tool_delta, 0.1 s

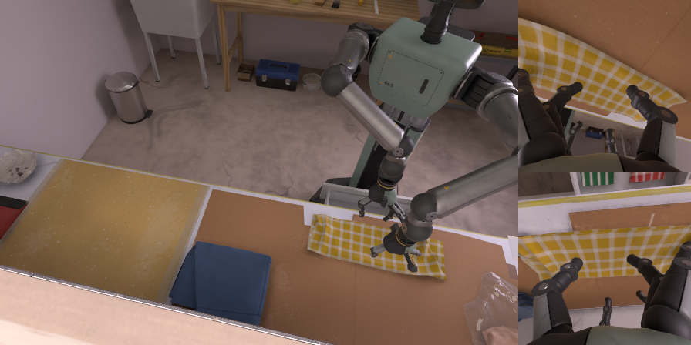R 430 1039 597, -3 97 -24, 98 -2 -21, 67, tips 0 -43 145, 23 103 129, 0 42 147, -23 102 129. L 438 1033 451, -1 99 12, -99 0 -16, 67, tips 0 43 145, 23 -102 129, 0 -41 146, -23 -102 129. Base. Camera 1979, 0 79 61, 100 -1 0

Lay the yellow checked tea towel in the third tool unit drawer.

R498510509501500500501t500500500i500500500m500500500r500500500 L501499509501500511501t500501500i500500500m500500500r500500499 B500500500
